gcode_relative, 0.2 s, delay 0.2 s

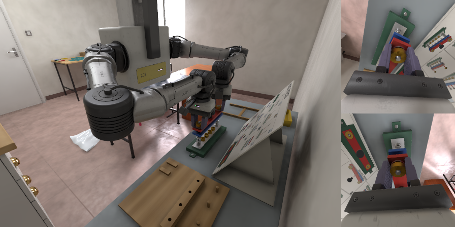R 416 -95 136, 0 0 -100, -100 -10 0, 29. L 414 89 136, 0 0 -100, 96 30 0, 29. Base. Camera 676 -587 472, -56 68 -47, 78 62 -4

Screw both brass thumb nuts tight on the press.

T1 G91 G1 X0.6 Y0.5 Z-0.1 A0.0 B0.0 C-23.9 S0.0
T2 G91 G1 X-0.1 Y0.3 Z-0.1 A0.0 B0.0 C-24.1 S0.0
